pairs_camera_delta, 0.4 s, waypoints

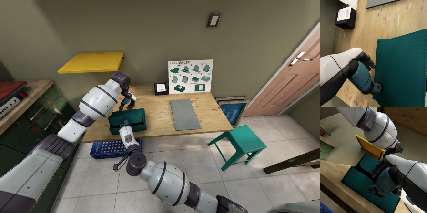R -218 152 695, -26 -5 96, -25 -96 -12, 31, tips 22 33 153, 30 83 155, 6 84 155. L -260 17 801, -48 78 40, -49 13 -86, 61, tips 23 -16 154, 29 -98 154, 6 -98 154. Base. Head -4 47. Camera 1489, 0 -68 -73

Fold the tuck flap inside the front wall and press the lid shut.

R: position x=+0 y=+5 z=-2 rotation rx=+0.2 ry=+0.0 rz=-0.2 grip=+2 thumb thumb_x=+0 thumb_y=-1 thumb_z=+0 index index_x=+0 index_y=+0 index_z=+0 middle middle_x=+0 middle_y=+5 middle_z=+2 | L: position x=-3 y=+9 z=+5 rotation rx=+3.5 ry=+1.9 rz=-1.9 grip=-16 thumb thumb_x=+5 thumb_y=-11 thumb_z=-1 index index_x=+0 index_y=+1 index_z=+0 middle middle_x=+0 middle_y=-1 middle_z=+0
